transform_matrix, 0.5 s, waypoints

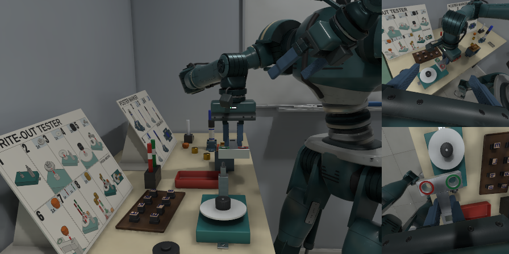R 362 -33 176, 0 -1 -100, 87 -50 0, 21. L 322 133 370, 24 -76 -61, -97 -25 -6, 110. Base. Camera 804 661 402, -41 -89 -20, -90 43 -3
right matrix: 0.499 0.867 -0.003 0.362 0.867 -0.499 -0.008 -0.033 -0.009 0.001 -1.000 0.176; gripper: 0.021
left matrix: 0.107 -0.966 0.236 0.322 -0.601 -0.252 -0.758 0.133 0.792 -0.061 -0.608 0.370; gripper: 0.110
base: 0.000 0.000 0.000

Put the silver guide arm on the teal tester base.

right matrix: 0.514 0.858 0.002 0.354 0.858 -0.514 -0.002 0.009 0.000 0.002 -1.000 0.160; gripper: 0.000
left matrix: 0.107 -0.966 0.236 0.322 -0.600 -0.251 -0.759 0.133 0.793 -0.061 -0.607 0.370
